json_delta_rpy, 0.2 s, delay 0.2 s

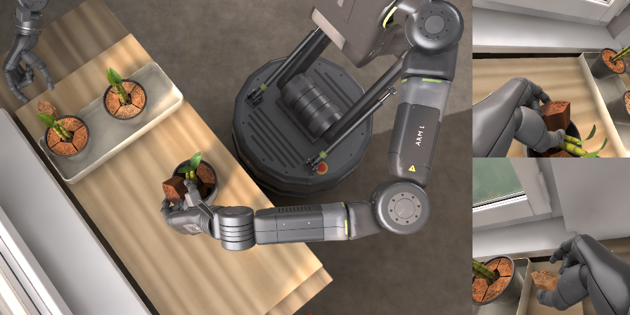R 679 -303 107, 10 76 -64, 97 -22 -10, 32, tips 15 14 125, 15 79 125, 6 43 74, -10 40 66, -21 39 60. L 562 105 119, -31 -75 -59, -92 8 39, 27, tips 16 -18 124, 15 -76 126, 7 -44 72, -10 -41 63, -21 -39 57. Base. Camera 617 386 1239, -18 -23 -96, -78 62 0

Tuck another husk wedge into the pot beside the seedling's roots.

{"left": {"position": {"x": 0.4, "y": 0.3, "z": 0.0}, "ring": {"ring_x": 0.0, "ring_y": 0.5, "ring_z": 0.9}, "little": {"little_x": -0.3, "little_y": 0.1, "little_z": 1.4}}}
